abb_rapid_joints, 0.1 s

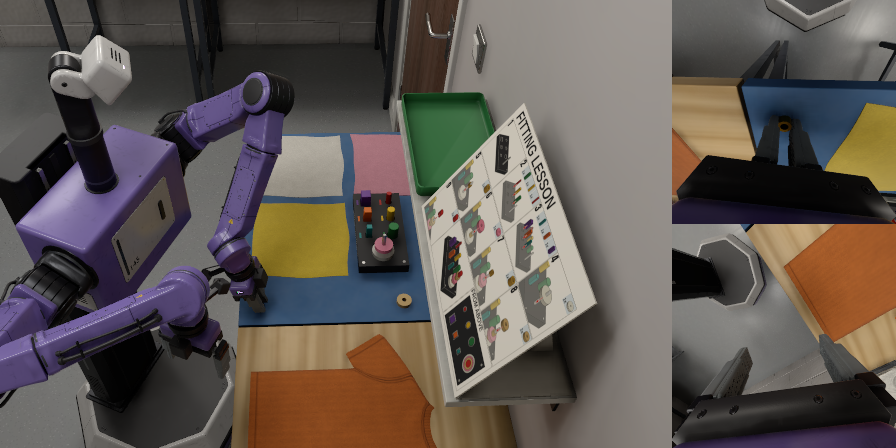R joints 152 58 52 120 88 111 -74, 390 -230 251, -1 0 -100, 100 0 -1, 94. L joints 132 10 46 132 -77 -55 140, 352 65 18, 25 6 -97, -25 97 0, 17. Torso joints 655. Base. Camera 851 -734 1367, -24 61 -75, 93 38 2
T_ROB_R: MoveAbsJ [152.5,57.6,51.6,120.4,88.2,111.4,-74.0], vmax, fine, tool0;
T_ROB_R: g_MoveTo 94.0;
T_ROB_L: MoveAbsJ [132.0,10.2,45.9,132.3,-76.9,-55.4,140.4], vmax, fine, tool0;
T_ROB_L: g_MoveTo 17.5;
Set_torso [655.1];
Set_base [0.0,0.0,0.0];

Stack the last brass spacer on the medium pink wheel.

T_ROB_L: MoveAbsJ [133.1,11.2,46.2,132.8,-75.5,-55.8,139.1], vmax, fine, tool0;
T_ROB_L: g_MoveTo 0.0;
